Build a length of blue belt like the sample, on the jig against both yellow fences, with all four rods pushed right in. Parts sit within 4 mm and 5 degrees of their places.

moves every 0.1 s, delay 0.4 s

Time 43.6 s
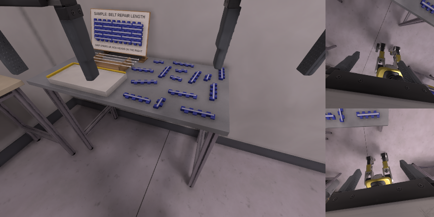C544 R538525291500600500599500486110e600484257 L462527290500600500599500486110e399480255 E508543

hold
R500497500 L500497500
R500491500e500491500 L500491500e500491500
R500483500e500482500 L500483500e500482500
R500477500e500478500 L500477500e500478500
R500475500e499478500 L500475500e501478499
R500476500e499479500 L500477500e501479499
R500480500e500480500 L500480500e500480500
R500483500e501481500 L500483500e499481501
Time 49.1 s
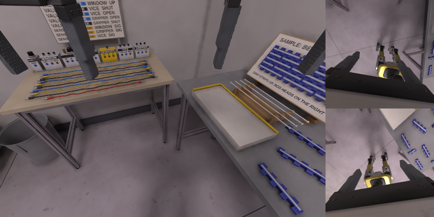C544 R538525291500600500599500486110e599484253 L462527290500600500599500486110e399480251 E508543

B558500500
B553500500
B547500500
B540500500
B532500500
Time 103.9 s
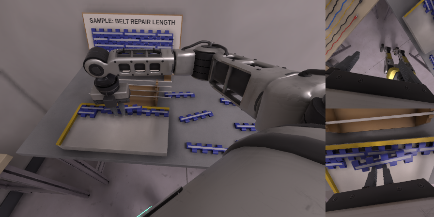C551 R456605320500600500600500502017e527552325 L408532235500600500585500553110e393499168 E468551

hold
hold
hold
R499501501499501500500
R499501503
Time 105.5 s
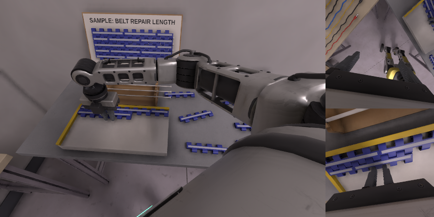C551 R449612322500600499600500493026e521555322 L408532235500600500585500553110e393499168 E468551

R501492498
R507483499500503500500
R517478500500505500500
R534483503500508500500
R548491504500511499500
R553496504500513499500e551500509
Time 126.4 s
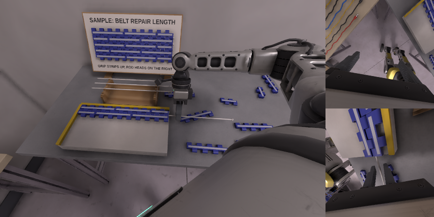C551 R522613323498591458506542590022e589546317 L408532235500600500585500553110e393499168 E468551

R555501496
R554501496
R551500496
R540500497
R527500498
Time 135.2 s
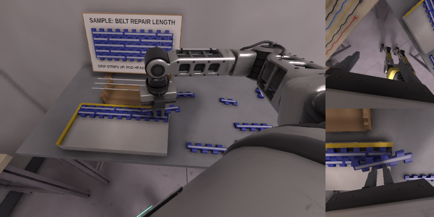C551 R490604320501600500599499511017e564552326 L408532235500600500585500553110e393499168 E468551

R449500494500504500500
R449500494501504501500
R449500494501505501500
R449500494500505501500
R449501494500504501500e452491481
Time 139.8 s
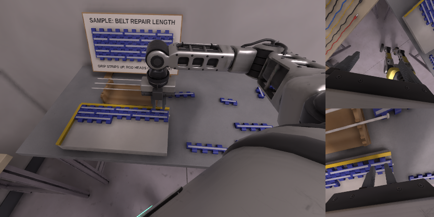C551 R507603330500600500600500495026e579548322 L408532235500600500585500553110e393499168 E468551

R553500493
R553500491
R553500490
R553500489
R553500488499499500500e520466456
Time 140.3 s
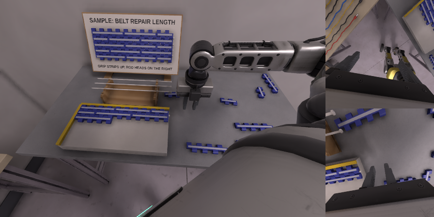C551 R536603327500600500600500496026e604535306 L408532235500600500585500553110e393499168 E468551

R552500487
R551500486
R551502485500500500500
R551505485
R546514486
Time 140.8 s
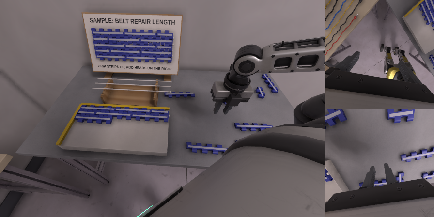C551 R563603322500600500600500497026e617516282 L408532235500600500585500553110e393499168 E468551

R539523488e500497489
R524525493
R511520497
R503512499500499499500
hold
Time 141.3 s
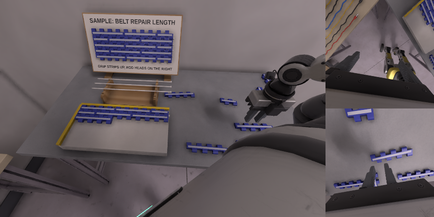C551 R589608314500600500600500497026e618506267 L408532235500600500585500553110e393499168 E468551

R500500500
hold
R500501500
R500506500
R499511500
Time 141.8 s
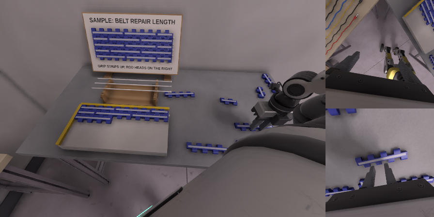C551 R594615313500600500600500498026e618508270 L408532235500600500585500553110e393499168 E468551

R499513500
R500511500
R500507500
R500504500
hold
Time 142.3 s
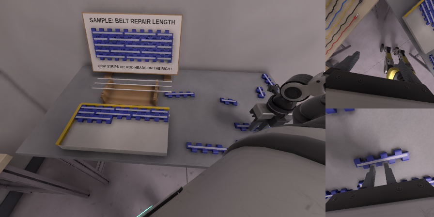C551 R594619313501600500600499498026e618509272 L408532235500600500585500553110e393499168 E468551

hold
R500500500500500500474
hold
hold
hold
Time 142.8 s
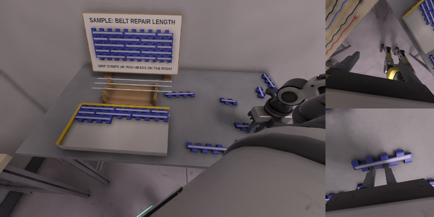C551 R594621313500600500600500498026e618510274 L408532235500600500585500553110e393499168 E468551

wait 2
R499485500
R496471502
R482465506500501500500
R467467511e501501497
R457477515
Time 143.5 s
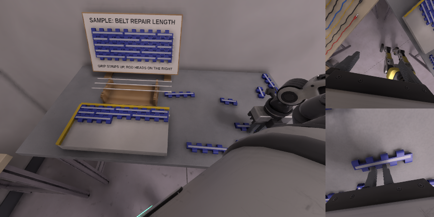C551 R593616313501600500600499498017e618509272 L408532235500600500585500553110e393499168 E468551

R450488516
R447495516500501501500
R446498515
R446500514
R446501512
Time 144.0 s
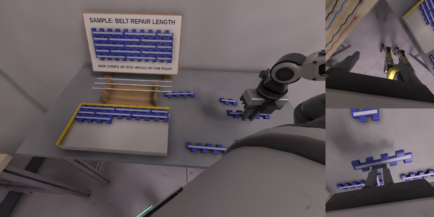C551 R575604319501600500600499497017e618511275 L408532235500600500585500553110e393499168 E468551

R446500509
R445500506
R444500503500501500500
R444500500e460529538
R445500497e456525534
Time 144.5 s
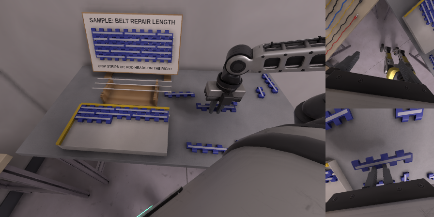C551 R546604325500600500600500496017e610529299 L408532235500600500585500553110e393499168 E468551

R446500494501500500500
R446500490
R446500488
R446500486
R447500485500501501500
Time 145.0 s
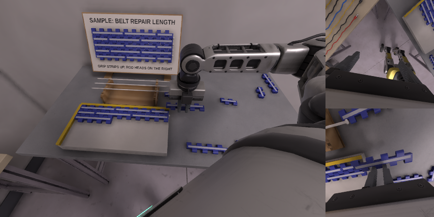C551 R515604325501600500600499495017e587546319 L408532235500600500585500553110e393499168 E468551

R447500482
R448501481e445507504
R451505482
R456510483
R473516489
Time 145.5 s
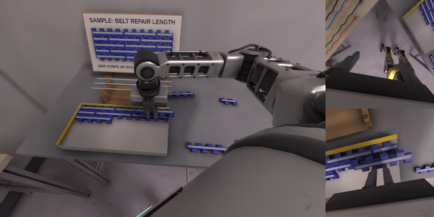C551 R486604317500600500600500494017e557555326 L408532235500600500585500553110e393499168 E468551

R490519496
R499513500
R501504500500500500500
R501500500
hold
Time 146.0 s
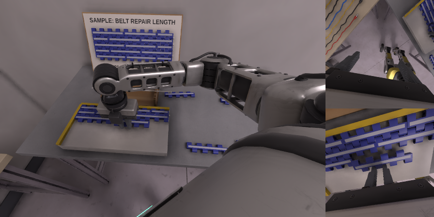C551 R468610310500600500600500494017e538560325 L408532235500600500585500553110e393499168 E468551

hold
R499501502
R498501504499500500500
R499501505
R500500506
R500500508
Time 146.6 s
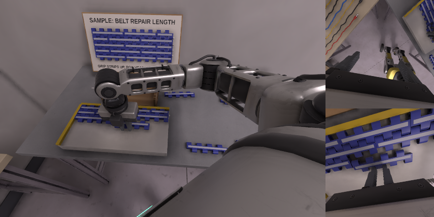C551 R468612310500600500600500494017e538560324 L408532235500600500585500553110e393499168 E468551

R499500509
R499500506
R500500503500500500510
R500500502500500500509
hold
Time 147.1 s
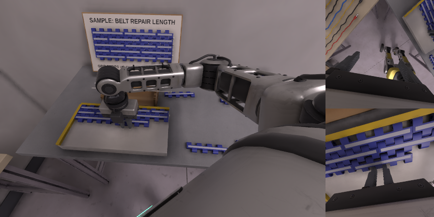C551 R467612314500600499600500494017e539560325 L408532235500600500585500553110e393499168 E468551

hold
hold
R500496498
R501491497
R506484500
R515480505
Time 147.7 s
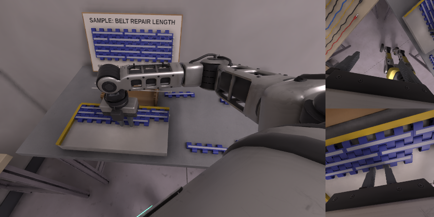C551 R467612315500600499600500493026e539560325 L408532235500600500585500553110e393499168 E468551

R530483510500501500500
R543490513e544491504
R550496515500501500500e550489501
R550499516
R550500515500501499500
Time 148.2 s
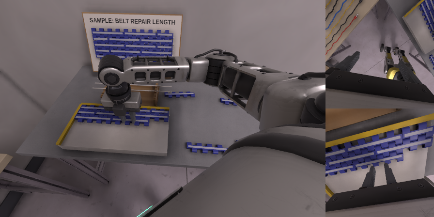C551 R477603317500600499600500493026e546556327 L408532235500600500585500553110e393499168 E468551

R550500515500501499500
R550500515500501500500
R549500515500502500500
R549500516
R550500516
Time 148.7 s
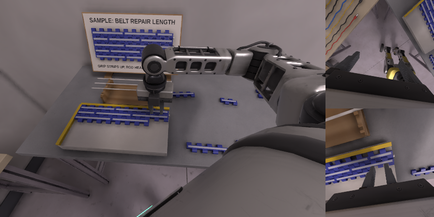C551 R502603325500600500600500491026e574551324 L408532235500600500585500553110e393499168 E468551

R550500515500501500500
R550500515
R550500516500501499500
R550500516500501499500
R550500516500502500500
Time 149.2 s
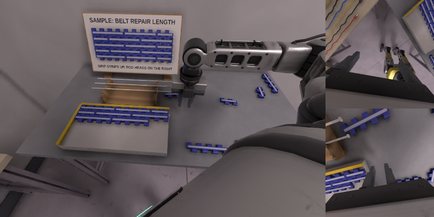C551 R529603333500600500599500489026e598540312 L408532235500600500585500553110e393499168 E468551

R549500515
R549503515
R548506515500501500500
R544515514
R537523511500501499500
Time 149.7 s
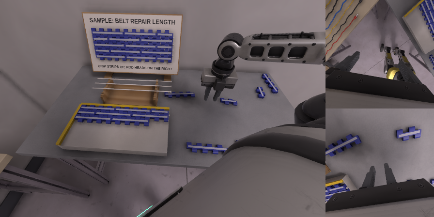C551 R556603342500600500599500487026e610528298 L408532235500600500585500553110e393499168 E468551

R523524507501501499500
R509520503
R502512500
R500504500
hold
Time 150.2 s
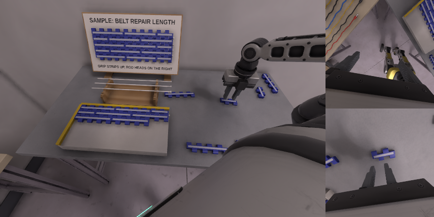C551 R578613348500600500599500485026e613525294 L408532235500600500585500553110e393499168 E468551

hold
R499506500
R499512500500501500500
R500514499
R500511499
R499507500
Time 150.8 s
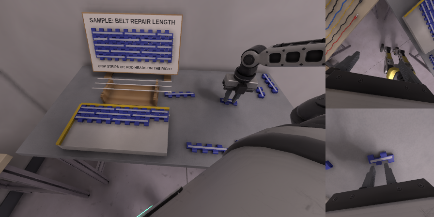C551 R578615349500600500599500485026e612526295 L408532235500600500585500553110e393499168 E468551

R500504500
hold
hold
R500500500500500500474
hold
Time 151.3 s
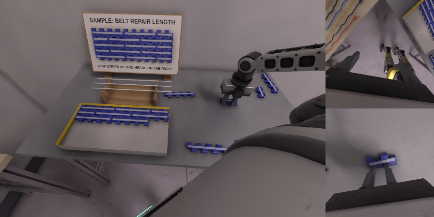C551 R578621348500600500599500484026e611528297 L408532235500600500585500553110e393499168 E468551

hold
hold
hold
hold
R499486500
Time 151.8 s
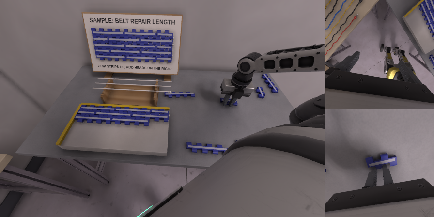C551 R578621348500600500599500484017e611528297 L408532235500600500585500553110e393499168 E468551

R496471499
R485464493500499500500
R471467485
R460476480499498500500
R455487478
R452495477500499500500
R451498476500498500500
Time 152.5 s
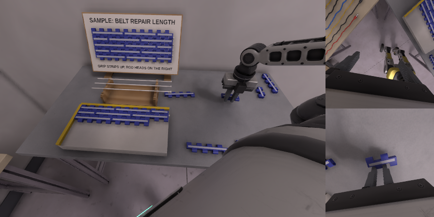C551 R573609346500600501599500485017e613524294 L408532235500600500585500553110e393499168 E468551

R451500476
R451501476e481522525
R451500476500498501500
R451500477
R451501476
